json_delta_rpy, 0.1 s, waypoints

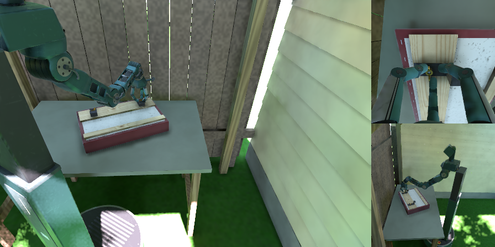R 634 101 114, -2 -4 -100, -90 -43 3, 27, tips 0 -22 153, 18 11 152, -20 11 153. Base. Camera -319 -678 819, 73 35 -59, 46 -89 5

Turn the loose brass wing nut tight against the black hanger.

{"arm": {"position": {"x": 5.2, "y": 1.2, "z": 13.8}, "rotation": {"roll": 2.5, "pitch": -0.8, "yaw": 36.8}, "grip": 0.18, "thumb": {"thumb_x": 0.0, "thumb_y": 0.2, "thumb_z": 0.4}, "index": {"index_x": -0.2, "index_y": 0.2, "index_z": 0.0}, "middle": {"middle_x": 1.1, "middle_y": -0.1, "middle_z": 0.0}}, "base": {"forward": -0.1, "left": 0.0, "turn_left": 0.0}}
